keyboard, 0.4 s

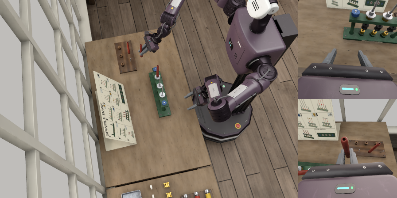R -83 1544 992, -68 69 -25, -35 0 94, 14. L 205 1648 688, -70 70 -14, -21 0 98, 69. Base. Camera 1744, -2 92 40, 100 2 0

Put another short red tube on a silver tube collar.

R> d64 r52 s53 i1 q1 l1 x4
